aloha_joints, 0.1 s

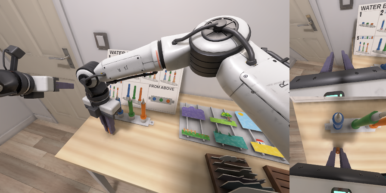R joints 111 -6 -116 73 -60 72 106, 456 73 876, 0 0 -100, -61 -79 0, 16. L joints 107 62 -102 112 -122 49 53, 626 245 1014, 80 -18 -57, -21 -98 0, 33. Torso joints 290. Base. Head -12 38. Camera 154 -18 1272, 77 -16 -62, -21 -98 0
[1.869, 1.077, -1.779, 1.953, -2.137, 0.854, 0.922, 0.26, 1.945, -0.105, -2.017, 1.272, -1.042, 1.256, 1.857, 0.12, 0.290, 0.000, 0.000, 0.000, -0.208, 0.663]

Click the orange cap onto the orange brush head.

[1.869, 1.077, -1.779, 1.953, -2.137, 0.854, 0.922, 0.26, 1.970, -0.093, -1.999, 1.272, -1.027, 1.284, 1.849, 0.00, 0.290, 0.000, 0.000, 0.000, -0.208, 0.663]
